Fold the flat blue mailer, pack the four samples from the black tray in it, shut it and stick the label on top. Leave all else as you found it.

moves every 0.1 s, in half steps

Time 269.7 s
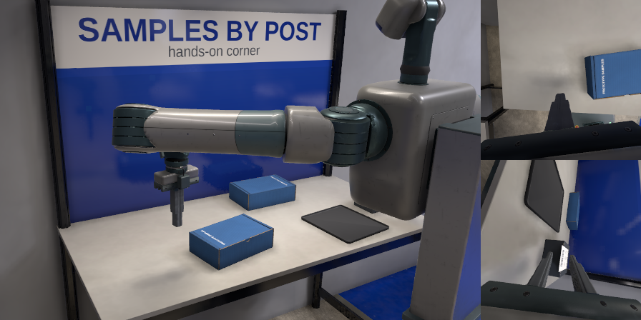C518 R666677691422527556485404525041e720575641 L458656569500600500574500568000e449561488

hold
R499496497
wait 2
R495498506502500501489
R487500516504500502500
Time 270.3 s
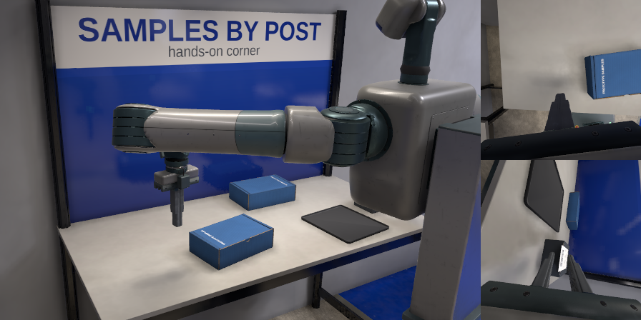C518 R666677691422527556485404525030e720575641 L458656569500600500574500568000e449561488

R480502530505500503500
R474502541507500504500
R474502541507498504500
R478500534
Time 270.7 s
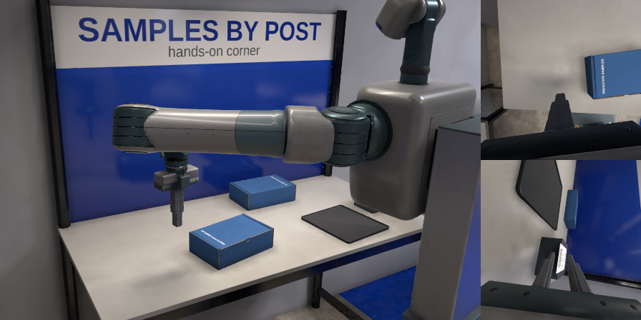C518 R662678697421524557487403522030e717578643 L458656569500600500574500568000e449561488

R487500520504500502500
hold
hold
R499496497500500500470
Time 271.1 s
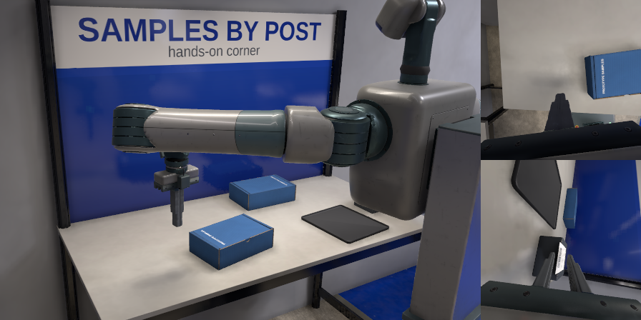C518 R660678700421522557488403521030e715580643 L458656569500600500574500568000e449561488

hold
hold
R501498498
hold
hold
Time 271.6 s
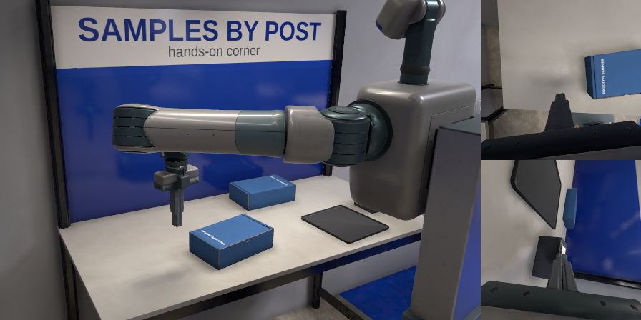C518 R660678700421522557488403521000e715580643 L458656569500600500574500568000e449561488

R502490496
R503476495
R504454493
R503432490
